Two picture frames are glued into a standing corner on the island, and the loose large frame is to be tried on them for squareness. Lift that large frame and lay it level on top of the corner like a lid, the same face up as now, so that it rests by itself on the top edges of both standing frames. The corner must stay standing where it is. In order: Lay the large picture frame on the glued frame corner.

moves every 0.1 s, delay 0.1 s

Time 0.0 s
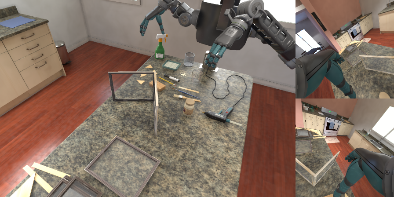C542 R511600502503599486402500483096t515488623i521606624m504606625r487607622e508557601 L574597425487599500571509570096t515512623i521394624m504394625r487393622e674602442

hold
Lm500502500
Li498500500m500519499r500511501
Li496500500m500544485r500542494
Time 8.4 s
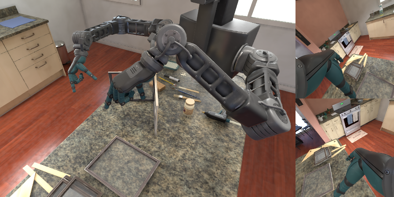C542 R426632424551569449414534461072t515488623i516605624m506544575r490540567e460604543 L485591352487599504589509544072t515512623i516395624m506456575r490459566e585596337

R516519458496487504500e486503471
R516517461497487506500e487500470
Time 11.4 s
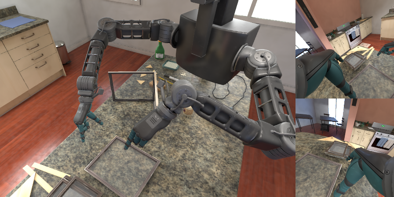C542 R437668382533592478445500417072t515488623i516605624m506544575r490540567e448594498 L496631344478597514574507566072t515512623i516395624m506456575r490459566e607618334

R501522500 L511552493504492502500
R500522500500500501500 L511552493504492502500
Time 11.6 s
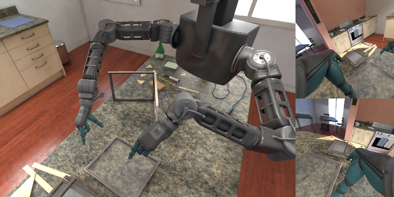C542 R437673382533592478445500417072t515488623i516605624m506544575r490540567e448595497 L498642343476596516570506571072t515512623i516395624m506456575r490459566e612623335

R499521500 L509552493504493503500e521516508
R500521500 L508553494504493503500
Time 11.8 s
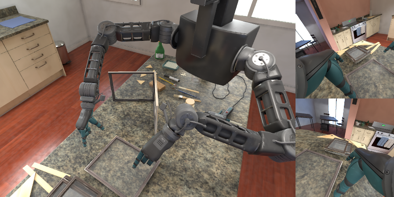C542 R437677382533592478445500417072t515488623i516605624m506544575r490540567e448597495 L500653341473595518566505575072t515512623i516395624m506456575r490459566e617628336

R500521500 L509553494504493502500
R501522500 L509553495504493502500
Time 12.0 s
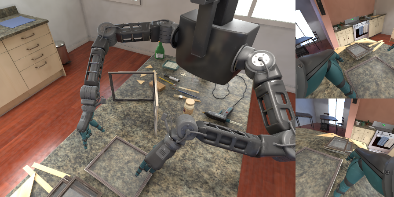C542 R437682382533592478445500417072t515488623i516605624m506544575r490540567e448599494 L502665340471594519562503579072t515512623i516395624m506456575r490459566e621632338

R500521500 L508552495503493502500
R500520500 L507551495503494501500e508515510
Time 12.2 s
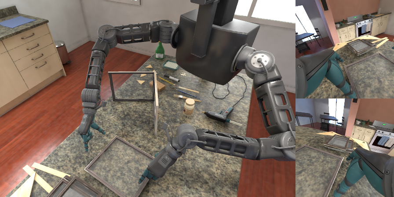C542 R437687382533592478445500417072t515488623i516605624m506544575r490540567e448601493 L504676339468593520557502582072t515512623i516395624m506456575r490459566e624636340

R500517500 L506544496e506511508
R500513500 L505533497e504508506
